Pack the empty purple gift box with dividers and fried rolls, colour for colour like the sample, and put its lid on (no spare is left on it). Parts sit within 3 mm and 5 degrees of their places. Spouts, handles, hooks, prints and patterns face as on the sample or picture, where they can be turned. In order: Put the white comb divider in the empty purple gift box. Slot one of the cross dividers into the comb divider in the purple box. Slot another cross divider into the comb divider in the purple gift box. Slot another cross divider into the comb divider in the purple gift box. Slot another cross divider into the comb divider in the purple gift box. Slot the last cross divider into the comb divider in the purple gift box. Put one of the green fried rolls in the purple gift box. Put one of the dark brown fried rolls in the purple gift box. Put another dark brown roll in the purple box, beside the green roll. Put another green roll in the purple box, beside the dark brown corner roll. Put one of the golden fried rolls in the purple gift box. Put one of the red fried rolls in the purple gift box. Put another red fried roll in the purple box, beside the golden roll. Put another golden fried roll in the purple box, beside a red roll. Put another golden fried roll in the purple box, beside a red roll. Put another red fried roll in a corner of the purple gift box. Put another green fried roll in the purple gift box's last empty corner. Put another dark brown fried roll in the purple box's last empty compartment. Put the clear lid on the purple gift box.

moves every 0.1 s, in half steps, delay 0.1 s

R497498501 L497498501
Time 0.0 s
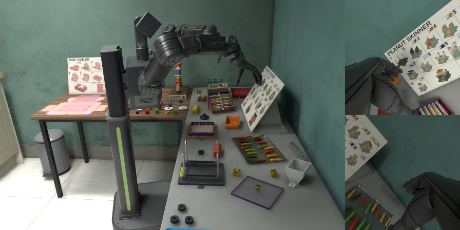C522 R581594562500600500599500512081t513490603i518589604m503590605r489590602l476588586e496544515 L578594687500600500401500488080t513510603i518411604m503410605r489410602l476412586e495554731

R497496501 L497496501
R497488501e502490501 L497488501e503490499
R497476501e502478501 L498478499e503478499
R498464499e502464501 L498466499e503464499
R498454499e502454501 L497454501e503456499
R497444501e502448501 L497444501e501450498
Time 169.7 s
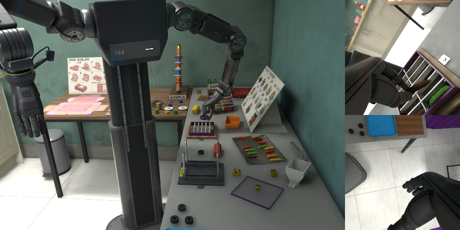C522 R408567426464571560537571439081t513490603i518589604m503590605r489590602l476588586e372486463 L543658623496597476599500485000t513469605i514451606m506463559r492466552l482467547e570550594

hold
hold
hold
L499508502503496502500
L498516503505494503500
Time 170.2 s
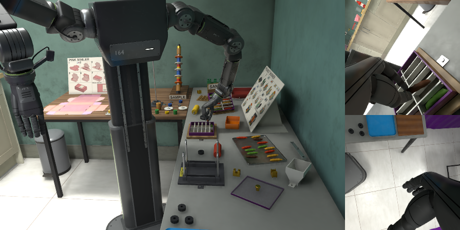C522 R408567425464571560537571439081t513490603i518589604m503590605r489590602l476588586e372486463 L543660624497597476599500487000t513469605i514451606m506463559r492466552l482467547e568552595

L498524503505494503500
L498526503
L499528502
L499526502
L499518502
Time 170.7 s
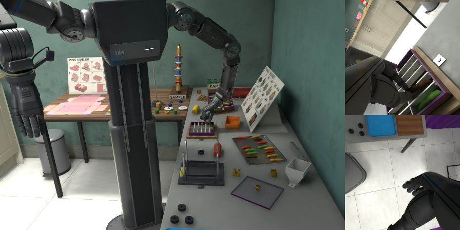C522 R408567425464571560537571439081t513490603i518589604m503590605r489590602l476588586e372486463 L543666624496597478599502490000t513469605i514451606m506463559r492466552l482467547e564559595

hold
hold
L500500500
hold
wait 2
Lt501498499i500502499
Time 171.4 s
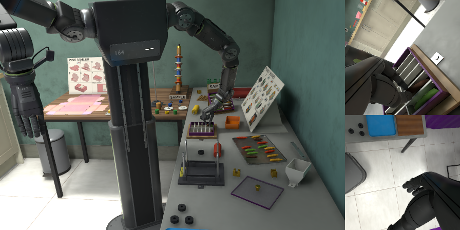C522 R408567425464571560537571439081t513490603i518589604m503590605r489590602l476588586e372486463 L543667624496598478599502490000t513469605i514451606m506463559r492466552l482467547e563560595

Lt501500500i500501500
Lt500501500i500499500
Lt500502500i500498500
Lt500502500i500497500
Lt500503500i500497500
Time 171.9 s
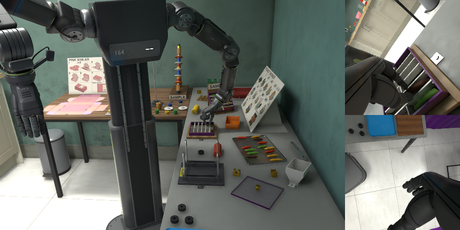C522 R408567425464571560537571439081t513490603i518589604m503590605r489590602l476588586e372486463 L543667624496598478599502490002t513471605i513449606m506463559r492466552l482467547e563559595

Lt499505500i499496500m500500501r500500501l500500501
Lm500500502r500500502
Ll500500501
Lt500501500m500500502r500500502l500500501
Ll500500501
Ll500500501
Lm500500501l500500502
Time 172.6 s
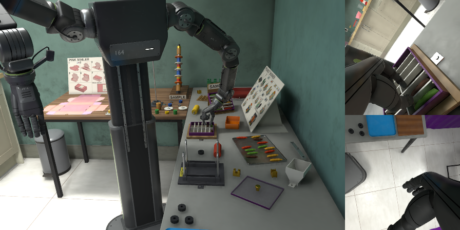C522 R408567425464571560537571439081t513490603i518589604m503590605r489590602l476588586e372486463 L543667624496598478599502490009t512476605i513445606m506463562r492466555l482467549e563559595

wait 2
L499478502
L502456497501502498500
L517436478505512496500
L535432453508524493500
L552448433511534492500
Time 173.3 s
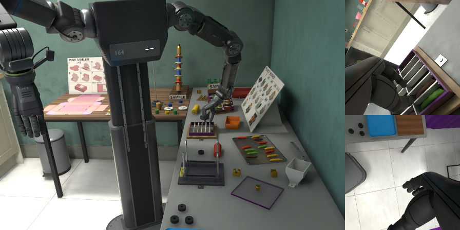C522 R408567426464571560537571439081t513490603i518589604m503590605r489590602l476588586e372486463 L544661623497598479599501488009t512476605i513445606m506463562r492466555l482467550e569552594

L559468423514538492500
L564486419513540489500
L564494419514542487500
L565500417514542487500e521478459
L565500417514542487500e516488463
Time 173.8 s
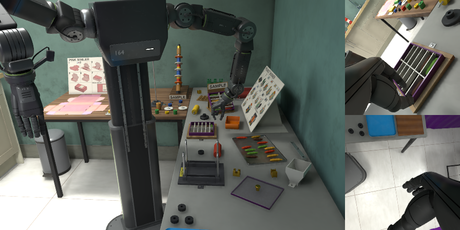C522 R408567425464571560537571440081t513490603i518589604m503590605r489590602l476588586e372486463 L558654605500600491590496457009t512476605i513445606m506463562r492466555l482467550e580536583

L568502416514542487500
L567500418514542487500
L567502418515542485500
L566500420515542485500
L566500420515542485500
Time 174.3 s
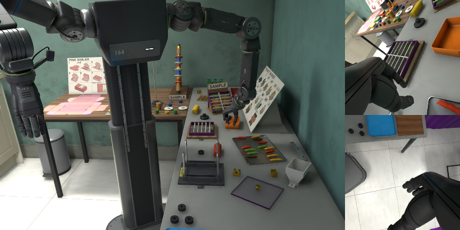C522 R408567425464571560537571439081t513490603i518589604m503590605r489590602l476588586e372486463 L571654589506600500574495433009t512476605i513445606m506463562r492466555l482467550e582536577

L567500418515542485500
L564504419515542485500
L564514419515542485500
L559536423512540486500
L551558430511536488500
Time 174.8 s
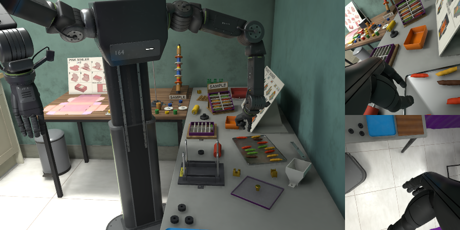C522 R408567425464571560537571439081t513490603i518589604m503590605r489590602l476588586e372486463 L586655571518598507548497412009t512476605i513445606m506463562r492466555l482467550e582541566

L533568454508524493500
L515564477505514496500
L503542495
hold
hold
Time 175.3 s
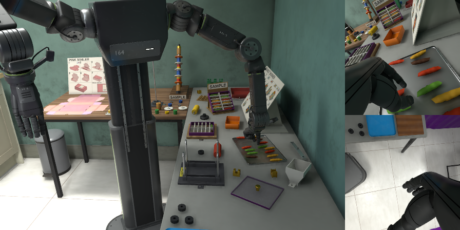C522 R408568425464571561537571440081t513490603i518589604m503590605r489590602l476588586e371486463 L593667561525597509532501405009t512476605i513445606m506463562r492466555l482467550e576556553

hold
hold
L509506505500502500500
L518512508499504502500
L525518509499506502500
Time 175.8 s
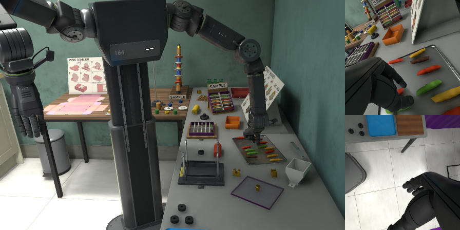C522 R408567425464571561537571440081t513490603i518589604m503590605r489590602l476588586e372486463 L594668561525596509532500405009t512476605i513445606m506463562r492466555l482467550e576557553

L525522509499506502500
L517526507
L509526505
hold
L499506502
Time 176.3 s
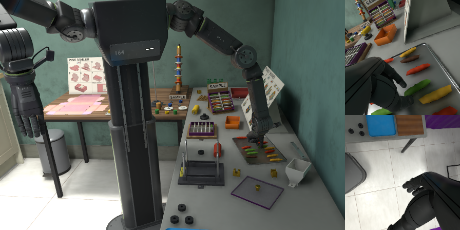C522 R408567425464571560537571439081t513490603i518589604m503590605r489590602l476588586e371486463 L598673563524597508529501404009t512476605i513445606m506463562r492466555l482467550e572563551

hold
Lt500496500i500504500
Lt500494500i501506500
Lt500494500i501506500
Lt500494500i501506500
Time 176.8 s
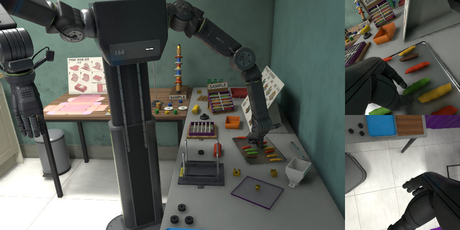C522 R408567425464571560537571439081t513490603i518589604m503590605r489590602l476588586e372486463 L598674563524597508529500404003t513472605i513449606m506463562r492466555l482467550e571564551

Lt500498499i500503499
Lt500496498i500505498m500500499r500500499l500500499
Lm500500497r500500498l500500498
L499500502t501493499i501506499
Lr499500498l500500498
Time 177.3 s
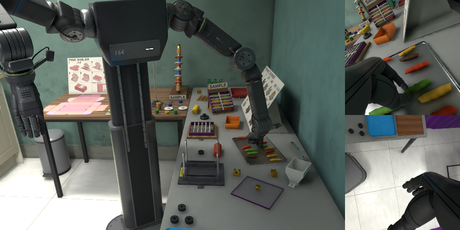C522 R408568425464571560537571440081t513490603i518589604m503590605r489590602l476588586e372486463 L598674563524597508529500404001t512471604i513451605m506463561r492466554l482467549e571564551

hold
hold
hold
L499482502
L499460502
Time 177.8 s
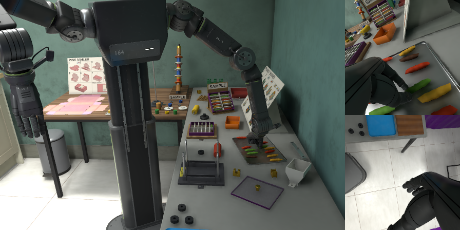C522 R408568425464571561537571440081t513490603i518589604m503590605r489590602l476588586e372486463 L598674563524597508529500404000t513470605i513452606m506463559r491466552l482467547e571563551

L491428509497496501500
L479408518496488503500
L461412533492478507500
L443430544487468511500
L434456552486464513500
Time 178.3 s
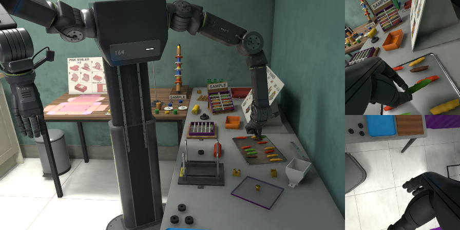C522 R408567425464571561537571440081t513490603i518589604m503590605r489590602l476588586e372486463 L595660565523597507534499406000t513470605i513452606m506463559r491466552l482467547e580548559

L431476553485462515500
L430490555485460515500
L432496556485460515500
L432498556486460513500
L429498557486460513500
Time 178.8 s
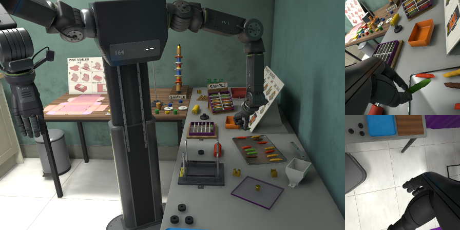C522 R408567425464571561537571440081t513490603i518589604m503590605r489590602l476588586e372486463 L580654576512599500559493420000t513470605i513452606m506463559r491466552l482467547e582538573

L429498557485460515500
L429498557483462514500
L432498556483462514500
L432498556484462512500
L432500556486462513500
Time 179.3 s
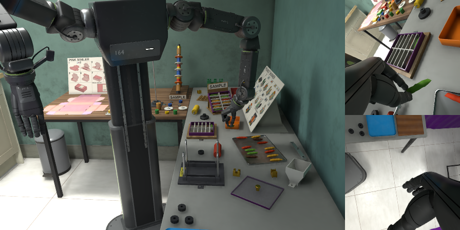C522 R408567425464571561537571439081t513490603i518589604m503590605r489590602l476588586e372486463 L565654588503600491581492442000t513470605i513452606m506463559r491466552l482467547e581535580

L432500556486462513500
L432502556485462515500
L432504556484462512500
L434510552484462512500
L441516547485466510500
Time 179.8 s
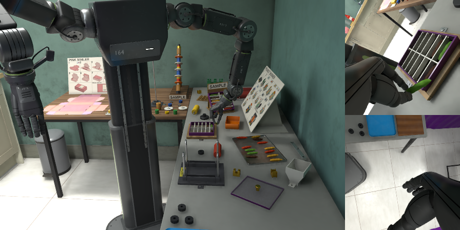C522 R408567425464571561537571439081t513490603i518589604m503590605r489590602l476588586e372486463 L548655601497598479596497471000t513470605i513452606m506463559r491466552l482467547e578540587

L454528536489474508500
L468534524493484505500
L482526511496492503500
Le495518497
hold
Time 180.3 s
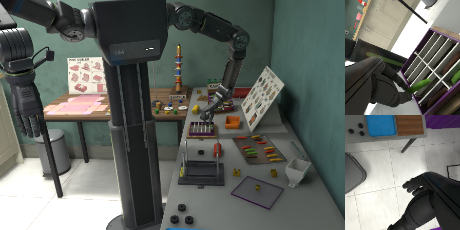C522 R408567425464571560537571439081t513490603i518589604m503590605r489590602l476588586e372486463 L540660607496596472599500486000t513470605i513452606m506463559r491466552l482467547e573548590

hold
hold
L501506503505498498500
L500514504510496499500
L498522503
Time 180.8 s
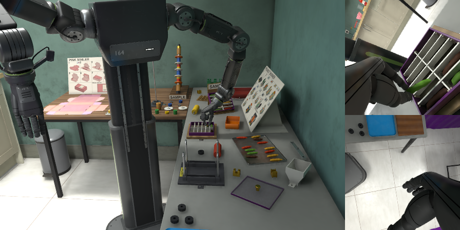C522 R408567425464571560537571440081t513490603i518589604m503590605r489590602l476588586e372486463 L540661607496596474599500487000t513470605i513452606m506463559r491466552l482467547e573549589

L499526502504496500500
L499526502
L499526502
hold
L499508502
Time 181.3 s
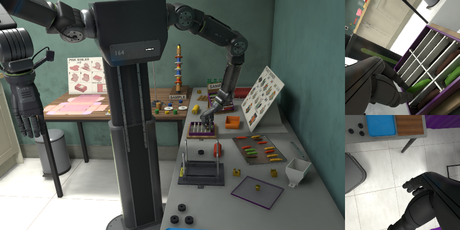C522 R408567425464571560537571439081t513490603i518589604m503590605r489590602l476588586e372486463 L540667607497597477599501489000t513470605i513452606m506463559r491466552l482467547e570554589

hold
hold
Lt501496499i501504499m500500499
Lt500499500i500501500
Lt500501500i500499500m500500501
Lt500501500i500499500m500500501
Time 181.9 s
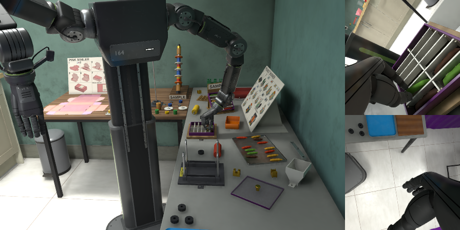C522 R408567425464571561537571440081t513490603i518589604m503590605r489590602l476588586e372486463 L540667607497597477599501489000t513470605i514451606m506463559r491466552l482467547e570555589

Lt500502500i500498500
Lt500502500i499498500
Lt500505499i499495499r500500501
Lm500500501r500500502l500500501
Lm500500502
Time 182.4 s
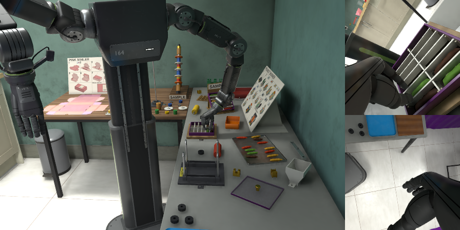C522 R408567425464571560537571440081t513490603i518589604m503590605r489590602l476588586e372486463 L540667607497597477599501489005t512473605i513448606m506463560r491466552l482467547e570555589

Li500499500r500500502l500500501
Ll501500501
Lm499500501l501500501
Lr500500501
Lm500500501l500500501
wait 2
L500478500
L502458497501504498500
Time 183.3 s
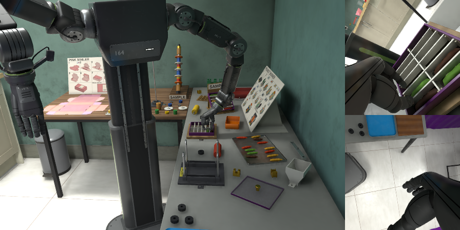C522 R408567425464571560537571440081t513490603i518589604m503590605r489590602l476588586e372486463 L540666607497597477599501489009t512476604i513445606m506463563r491466556l482467550e571554589

L519438479505514496500
L536434456508524493500
L553448438511534492500
L562468427512540491500
L566488423511542488500
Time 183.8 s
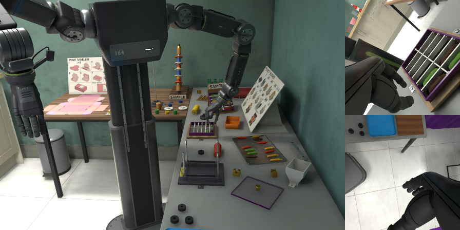C522 R408567425464571560537571439081t513490603i518589604m503590605r489590602l476588586e372486463 L547655600497598482596498474009t512476604i513445606m506463563r491466556l482467550e578540586

L566496423512542486500
L565500424512542486500
L565500424512542486500
L566500423512544486500
L568500424512544486500
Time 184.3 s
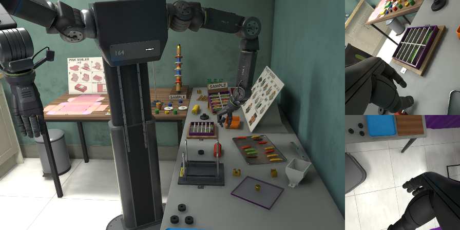C522 R408567425464571560537571439081t513490603i518589604m503590605r489590602l476588586e372486463 L563654581503600492581493441009t512476604i513445606m506463563r491466556l482467550e582536577

L568500424513544485500
L565500424513542485500
L565500424513542485500
L565500424512542486500
L564500423512542486500
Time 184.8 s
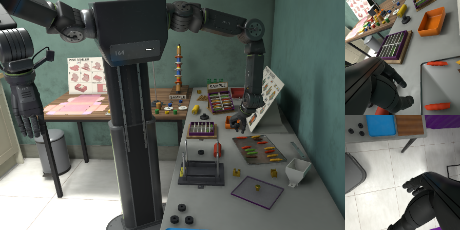C522 R408567425464571560537571439081t513490603i518589604m503590605r489590602l476588586e372486463 L578654564512599499556493418009t512476604i513445606m506463563r491466556l482467550e583540566

L564502423512542486500
L564506423514544487500
L563514425514542487500
L558536429511540488500
L551558437510536490500
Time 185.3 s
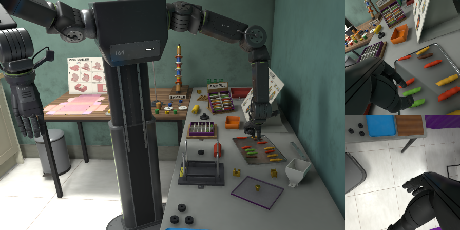C522 R408567425464571560537571439081t513490603i518589604m503590605r489590602l476588586e371486463 L592656548521598503530497405009t512476604i513445606m506463563r491466556l482467550e582545555

L533568457507526492500
L517562478503516495500
L503542495
hold
hold
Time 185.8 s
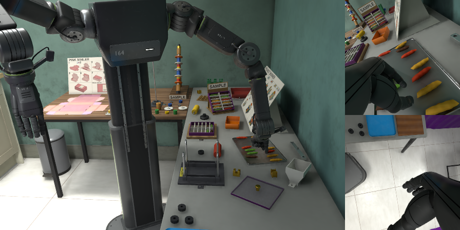C522 R408568425464571560537571439081t513490603i518589604m503590605r489590602l476588586e371486463 L598668541526596504515500401009t512476604i513445606m506463563r491466556l482467550e573559542

L498502503500500500500
hold
hold
L511504501500498500500
L520508502
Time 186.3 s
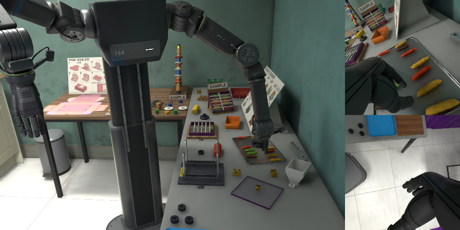C522 R408568425464571561537571440081t513490603i518589604m503590605r489590602l476588586e371486463 L598668541526596504515500401009t512476604i513445606m506463563r491466556l482467550e572560542

L526516503500496500500
L526520503
L518524501500498500500
L508524502
L500516500
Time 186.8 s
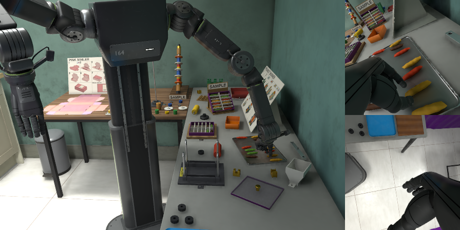C522 R408567425464571560537571439081t513490603i518589604m503590605r489590602l476588586e371486463 L603672541525597505517500402009t512476604i513445606m506463563r491466556l482467550e567566540

L499508502
hold
Lt500498500i500504500
Lt500495500i500506500
Li501506500
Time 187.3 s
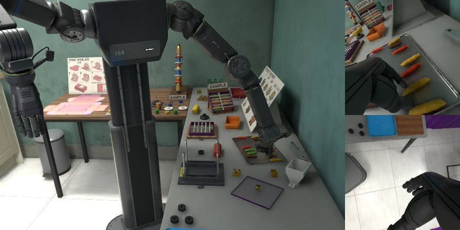C522 R408567425464571560537571439081t513490603i518589604m503590605r489590602l476588586e371486463 L603674541526597505517500401008t512475604i513447606m506463563r491466556l482467550e563570539

Lt500496500i501506500
Lt500496500i501506500
Lt501497499i501505498m500500499r500500499
Lm500500498r500500498l501500498
Lt500496499i500503498m500500497
